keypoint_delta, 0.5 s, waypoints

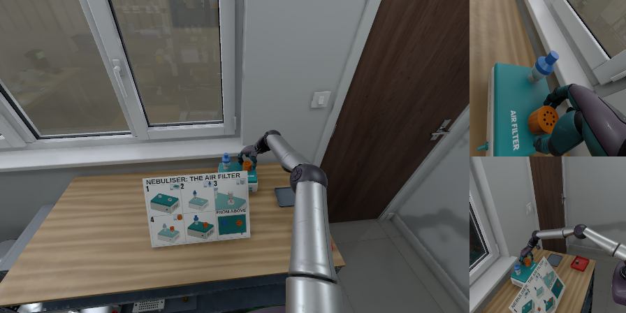R 67 710 782, 0 100 0, -79 0 61, 56, tips 15 11 124, 24 83 125, 7 82 125, -10 40 66, -22 39 59. Base. Camera 1693, 0 64 77, 100 0 0

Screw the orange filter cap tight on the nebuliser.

R500500500486501511513501490t500508500i500490500m500490500r500500500l500500500 B499500500
